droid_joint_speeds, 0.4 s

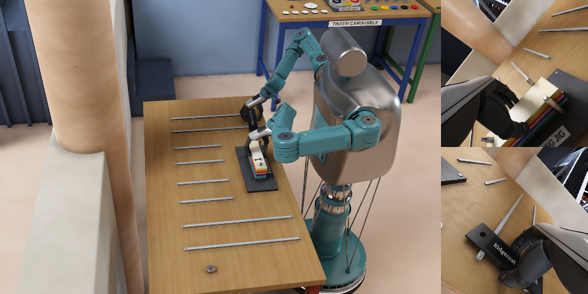R joints 80 95 -110 140 20 -51 79, 343 -362 15, 0 0 -100, 99 -10 0, 50, tips 15 14 124, 21 79 125, 4 79 125. L joints 93 9 -100 120 46 -99 107, 402 -11 86, 2 7 -100, -100 3 -1, 40, tips 15 -18 124, 21 -73 125, 4 -73 126. Torso joints 299. Base. Camera 822 1532 1333, -13 -78 -61, -99 15 2

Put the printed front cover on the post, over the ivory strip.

[0.00, 0.00, 0.00, 0.00, 0.00, 0.00, 0.00, 0.59, 0.000, -0.001, 0.000, 0.000, -0.015, 0.000, 0.000, -0.005, 0.000, 0.00, 0.00, 0.00, 0.00, 0.00, 0.00, 0.00, 0.54, -0.003, 0.038, 0.006, 0.002, -0.027, 0.003, 0.000, -0.017, 0.003, 0.000, 0.000, 0.000, 0.000]
